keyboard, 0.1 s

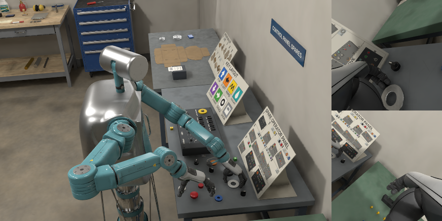R 53 985 988, 0 100 0, 100 0 6, 96, tips 15 -12 123, 21 106 124, 4 106 125. L 268 1290 1353, 0 100 0, -90 0 44, 62, tips 15 -8 124, 24 -85 126, 6 -85 125. Base. Camera 1304, -3 53 85, 100 6 0

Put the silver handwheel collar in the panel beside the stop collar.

L> index -1 -1 0 middle 0 -2 0
